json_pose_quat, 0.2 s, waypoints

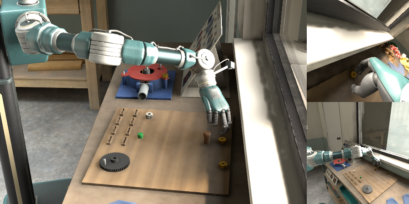R 626 -492 59, 1 1 -100, 19 -98 -1, 37, tips 14 21 124, 24 73 125, 7 73 125, -10 40 66, -22 39 60. Base. Camera 152 -1812 906, 17 86 -47, 98 -21 -3
{"arm": {"position": [0.626, -0.492, 0.059], "rotation": [0.005, -0.995, -0.097, -0.005], "gripper": 0.037, "thumb": [0.014, 0.021, 0.124], "index": [0.024, 0.073, 0.125], "middle": [0.007, 0.073, 0.125], "ring": [-0.010, 0.040, 0.066], "little": [-0.022, 0.039, 0.060]}, "base": [0.000, 0.000, 0.000]}

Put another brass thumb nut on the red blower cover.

{"arm": {"position": [0.631, -0.510, 0.050], "rotation": [0.001, -0.994, -0.107, -0.008], "middle": [0.006, 0.073, 0.125], "little": [-0.021, 0.039, 0.060]}}
